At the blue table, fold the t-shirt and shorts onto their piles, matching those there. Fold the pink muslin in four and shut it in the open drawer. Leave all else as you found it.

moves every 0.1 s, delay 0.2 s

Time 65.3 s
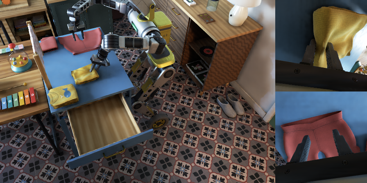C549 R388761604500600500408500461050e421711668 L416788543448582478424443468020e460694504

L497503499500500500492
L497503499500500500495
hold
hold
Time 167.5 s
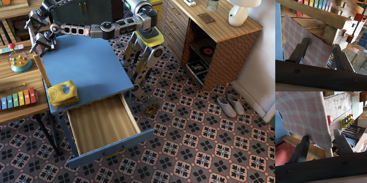C549 R316726580431567471439426474055e400693651 L342726518432567471438426474054e452697538

hold
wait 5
R501501501500500500497 L500501500500500500497
R502502501 L501502500
R501501501500500500497 L501501500500500500497
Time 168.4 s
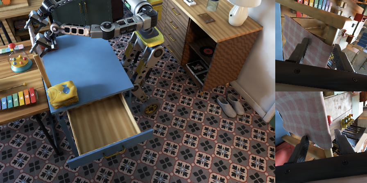C549 R316726580431567471439426474054e400693651 L342726518432567471438426474051e452698538

hold
R500500500500500500497 L500500500500500500497
hold
R500500499500500500497 L500500500500500500497
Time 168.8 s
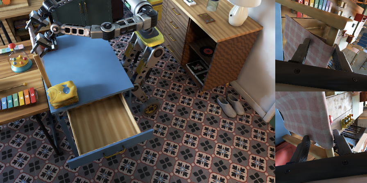C549 R316726580431567471439426474048e400693652 L343726518432567471438426474045e452698538

hold
R500500500500500500497 L500501500500500500497
hold
R500501500500500500497 L501502501500500500497
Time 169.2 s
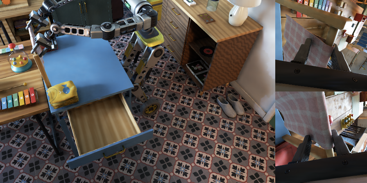C549 R316726580431567471439425474042e400693652 L342726518431567471438426474041e452698538

hold
R501501500500500500497 L501503501500500499497
hold
R502502500500500499497 L502503501501500499497
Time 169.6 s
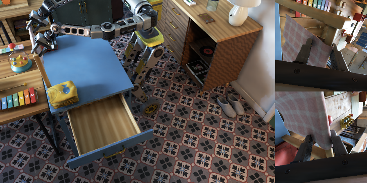C549 R316725580431566471439425474038e400693652 L342726518431566471439425475037e452698538

hold
R502503501500500499497
hold
R503503501 L503503501
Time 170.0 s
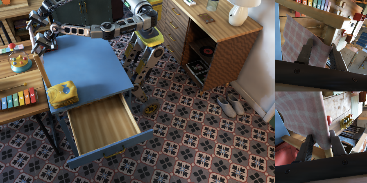C549 R316725580431566470439425474035e400693652 L342726518431566471439425474036e452698538

R504502502 L504502502
R505501502 L505501502
R505501502 L505501502500499499500
R505501502 L504501502
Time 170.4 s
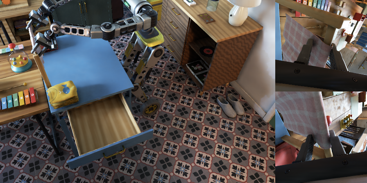C549 R316725580431566470439425475035e400692653 L343725518431566471439425474036e452698537

R504500501 L504501502
R502500501 L502500501
R501499500501500499497 L500500500
R499498499 L499499499501500499497
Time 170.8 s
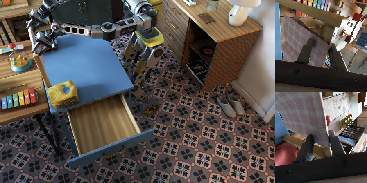C549 R317724580431566470439425474034e399692653 L343724519431566471439425474035e453697536

R498497499 L498497499
R498497499500501500497 L498497499500500500497
R498497499 L498497499
R498498499500500500497 L498498499500500500497
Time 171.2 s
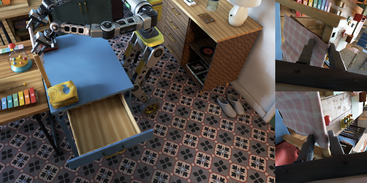C549 R316723580431567471438426474029e400691651 L343723518432567471438426474029e452696538

hold
R500499500500500500497 L499499500500500500497
hold
R500500500500500500497 L500500500500500500497
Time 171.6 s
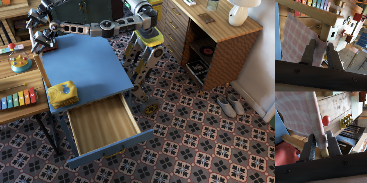C549 R316722580432567471438426474023e401691650 L342723518432567471438426474023e451696540

hold
R499500500500500500497 L500500500500500500497
hold
L500500500
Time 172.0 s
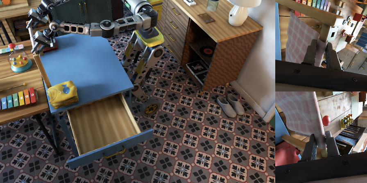C549 R316722580432567471438426474020e401691650 L342723518432567471438426474019e451696540

hold
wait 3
R500499500 L501499500499500500497
R501498501 L502498501
R502497501 L503497501500500500500
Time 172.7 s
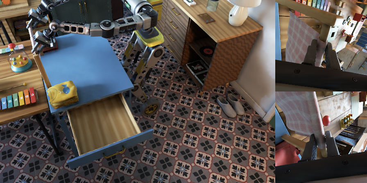C549 R316722580432567471438426474020e401691650 L342723518432567471438426474019e451696539

R503496502 L503497501
R503496501 L503496502
R502496501 L503496502
R503496501 L503496502
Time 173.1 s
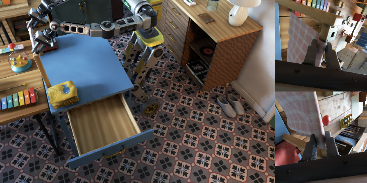C549 R316722580432567471438426474019e400691651 L342722518432567471438426474019e452696538

R503496501 L504496502
R503496501
R502496501 L503497501
R502497501500500501497 L503497501
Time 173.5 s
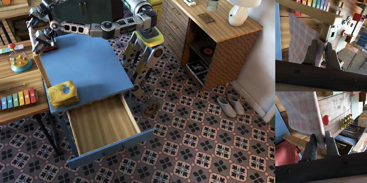C549 R317721580432567471438426474019e400690653 L344721519431567471438426474019e453696536

R502496501 L503497502
R502496501 L503497502
R502497501499500500500 L502498501500500500497
R501498501499500500497 L501499500500500500497
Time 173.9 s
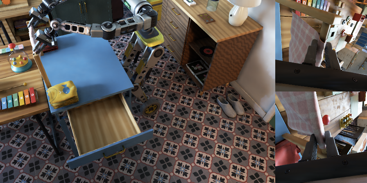C549 R318720581431567471438426474018e400689654 L344720519431567471438426474017e453695535

R501500500 L501499500500500500497
R501500500500500500497 L502499500500500500497
R502500500 L502499501500500500497
R502499501500500500497 L501499501
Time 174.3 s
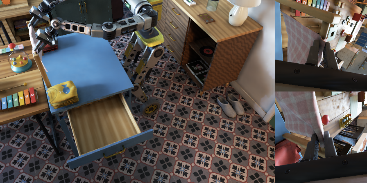C549 R319719581431567471438426474012e399689655 L345720519431567471439426474010e454695534

L501499501500500500497
R501499501 L502499500
R502498501 L502501500
R502498501 L502499501
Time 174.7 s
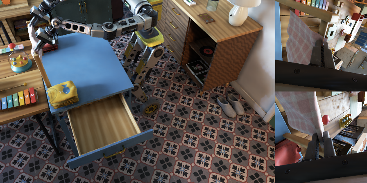C549 R320719581431567471439425474011e399689656 L346718520431566471439425474003e454695533

R502498501 L502498501
hold
hold
hold
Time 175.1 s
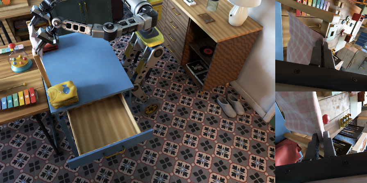C549 R320718582431567471438425475011e399688657 L347718520431567471439425474003e455695532

hold
hold
hold
hold
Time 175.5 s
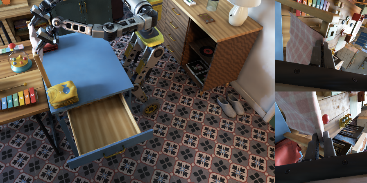C549 R320718582431567471438425474011e399688657 L347718520431567471439425474003e455695532

hold
hold
hold
hold
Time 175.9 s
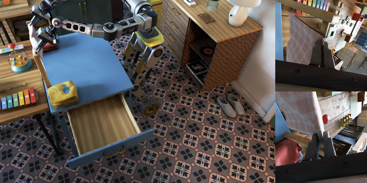C549 R320718582431567471438425474011e399688657 L347718520431567471439425474003e455695532

hold
hold
hold
hold
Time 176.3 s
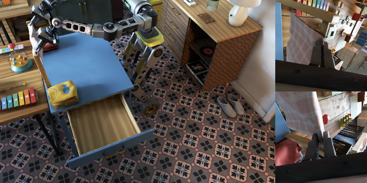C549 R320718582431567471438425474011e399688657 L347718520431567471439425474003e455695532

hold
hold
hold
hold
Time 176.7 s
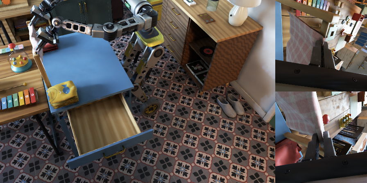C549 R320718582431567471438425474011e399688657 L347718520431567471439425474003e455695532

hold
hold
hold
hold
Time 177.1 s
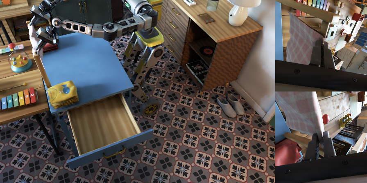C549 R320718582431567471438425474011e399688657 L347718520431567471439425474003e455695532

hold
R500500500500500500495
hold
R500500500500500500495 L501499500
R501499500500500500495
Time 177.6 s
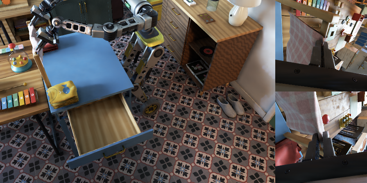C549 R320718582431567471438425474010e399688657 L347718520431567471439425474003e455695532

hold
L500500500
hold
hold
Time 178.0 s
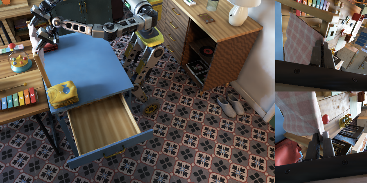C549 R321717582431567471439425474009e399688657 L347718520431567471439425474003e456695532

hold
hold
hold
hold
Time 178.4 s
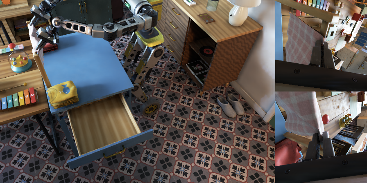C549 R321717582431567471438425474009e399688657 L347718520431567471439425474003e455695532

hold
hold
hold
hold
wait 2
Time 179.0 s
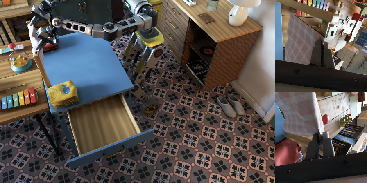C549 R321717582431567471438425474009e399688657 L347718520431567471439425474003e455695532

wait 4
R504494502 L504493502
R509488504 L509487504e508491491
R511485506 L512485504
R512486506 L512486505
R512488505 L512488506
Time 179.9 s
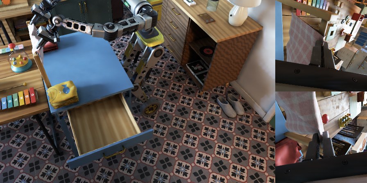C549 R323715582431567471439425474009e399686659 L349715521431567471439425474003e457693530

R514488505 L513488506
R515488507 L515488506
R516489507501500499500 L516489507501500499500
R517489508 L517489508501500498500
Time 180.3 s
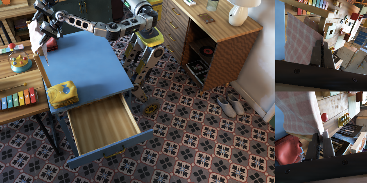C549 R328709585431566471439425475009e398683665 L354710523431566471439425474003e461691526

R518489508501500498500 L518489508
R519490509 L519490508501500498500
R519492509501500498500 L520492509501500498500
R519494509501500497500 L520494509501500498500
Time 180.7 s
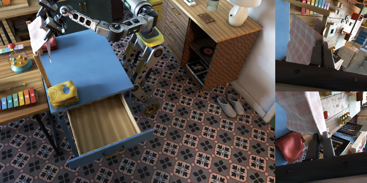C549 R337704589432568472437427474009e399679672 L363704527432568471437427473003e466688521

R520496509501500497500 L519496510501500497500
R521499510501500498500 L519498510501501497500
R521500511501501498500 L519500510501501498500
R522501512501502497500 L519502510501501497500e510497493
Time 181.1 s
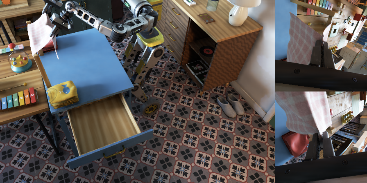C549 R345701592434570472435429473009e399677676 L371702531435570472435429473003e469687518

R523501512501502497500 L518502511501502497500
R522501513501503497500 L516501511501503498500
R521502513501504498500 L513502510501504498500
R519503514501505499500 L509504510501505499500
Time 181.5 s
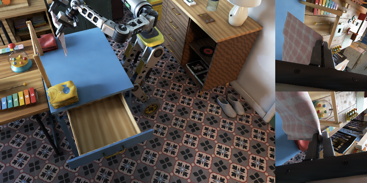C549 R356702598436573475432432474009e400675683 L380702536436573475432432474003e474687514

R517504514501506500500 L505504510500506499500
R510503509500504500500 L502502506
R503501503 L500501502500501500500
hold
